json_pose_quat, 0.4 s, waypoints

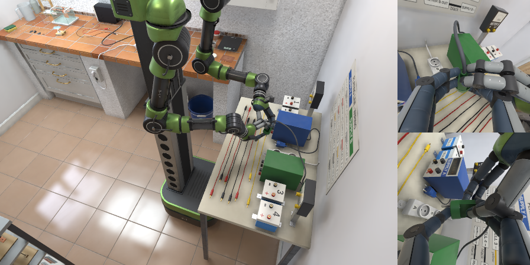R 431 -8 205, 66 70 -29, 16 25 95, 42, tips 0 -29 145, 12 30 147, -12 29 147. L 437 8 217, 58 -59 -57, -53 -80 29, 10, tips 0 13 145, 12 -14 146, -12 -14 146. Base. Camera 480 -906 1180, -28 59 -76, 92 38 -4
{"right": {"position": [0.431, -0.008, 0.205], "rotation": [0.235, 0.274, 0.756, 0.546], "gripper": 0.042, "thumb": [0.000, -0.029, 0.145], "index": [0.012, 0.030, 0.147], "middle": [-0.012, 0.029, 0.147]}, "left": {"position": [0.437, 0.008, 0.217], "rotation": [0.254, 0.864, -0.191, 0.390], "gripper": 0.010, "thumb": [0.000, 0.013, 0.145], "index": [0.012, -0.014, 0.146], "middle": [-0.012, -0.014, 0.146]}, "base": [0.000, 0.000, 0.000]}

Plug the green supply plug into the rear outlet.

{"right": {"position": [0.430, -0.008, 0.205], "rotation": [0.236, 0.273, 0.755, 0.547], "gripper": 0.052, "thumb": [0.000, -0.036, 0.145], "index": [0.012, 0.035, 0.147], "middle": [-0.012, 0.035, 0.147]}, "left": {"gripper": 0.000, "thumb": [0.000, -0.006, 0.136], "index": [0.012, 0.002, 0.140], "middle": [-0.012, 0.002, 0.140]}}
